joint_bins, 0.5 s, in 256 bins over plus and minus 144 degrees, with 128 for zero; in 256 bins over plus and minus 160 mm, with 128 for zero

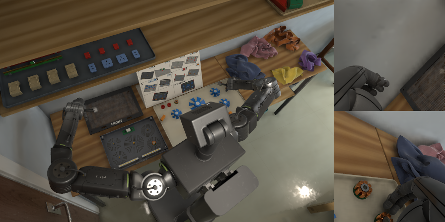R joints 65 79 -114 80 32 -34 106, 403 -608 17, 0 0 -100, 58 -81 0, 36, tips 13 15 104, 20 63 106, 5 64 105, -8 33 55, -17 33 50. L joints 113 56 -123 95 85 -42 28, 599 277 284, 0 0 -100, -97 26 0, 81, tips 13 10 103, 18 -89 104, 3 -90 105, -11 -90 102, -24 -88 86. Torso joints 761. Base. Camera -79 292 1362, 37 -30 -88, -57 -82 4

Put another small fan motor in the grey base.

128 128 128 128 128 128 128 65 128 134 128 128 120 128 128 122 128 128 128 128 128 128 128 128 128 128 128 128 128 128 255 128 128 128 128 128 128 128 128 128 128 128 128 128 128 128 128 128 128 128
